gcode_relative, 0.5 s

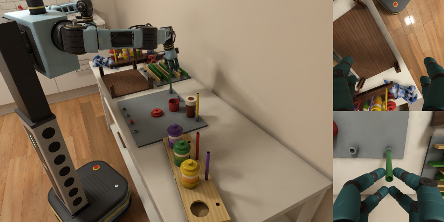R 618 -216 162, 13 -6 -99, 38 92 0, 11, tips 18 -12 132, 19 15 131, -19 7 131, -19 -7 131. L 395 234 296, 4 3 -100, -62 78 0, 112, tips 19 66 131, 19 -66 131, -19 -66 131, -19 66 131. Base. Camera -314 -1065 707, 59 59 -55, 68 -73 -5

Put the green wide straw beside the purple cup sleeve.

T1 G91 G1 X-0.1 Y-0.3 Z25.5 A0.0 B0.0 C0.0 S0.0
T1 M100 (thumb) 0.2 9.8 -3.9
T1 M100 (index) 0.0 -14.1 -5.6
T1 M100 (middle) 0.0 -10.5 -6.5
T1 M100 (ring) 0.0 10.4 -6.5
